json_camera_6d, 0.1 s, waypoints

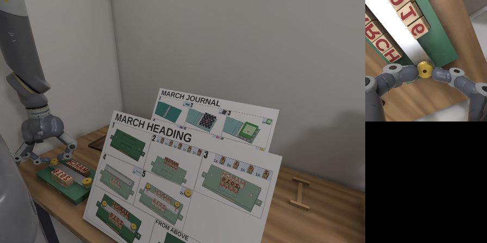R -449 138 690, -2 91 42, -92 15 -36, 19, tips 0 -24 158, 30 113 166, 0 18 159, -30 116 164. Base. Camera 1265, 2 -91 -42
{"arm": {"position": [-0.449, 0.138, 0.690], "rotation": [0.391, 0.393, -0.832, -0.920, 0.148, -0.363], "gripper": 0.019, "thumb": [0.000, -0.024, 0.158], "index": [0.030, 0.113, 0.166], "middle": [0.000, 0.018, 0.159], "ring": [-0.030, 0.116, 0.164]}, "base": [0.000, 0.000, 0.000]}

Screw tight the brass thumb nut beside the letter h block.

{"arm": {"position": [-0.450, 0.138, 0.692], "rotation": [-0.413, 0.371, -0.831, -0.910, -0.194, 0.366], "gripper": 0.004, "thumb": [0.000, -0.014, 0.154], "index": [0.030, 0.108, 0.169], "middle": [0.000, 0.005, 0.154], "ring": [-0.030, 0.113, 0.166]}, "base": [0.000, 0.000, 0.000]}
